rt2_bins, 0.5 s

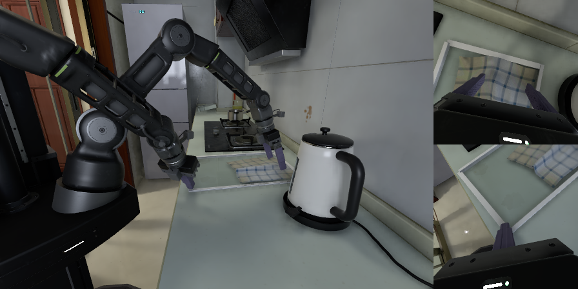R 144 408 823, -20 49 -85, 93 37 0, 0. L 300 736 847, 22 27 -94, 78 -63 0, 106. Camera 613 14 1166, -63 71 -31, 75 66 -1

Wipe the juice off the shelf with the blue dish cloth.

0 128 128 127 128 128 128 255 50 66 133 127 128 140 28
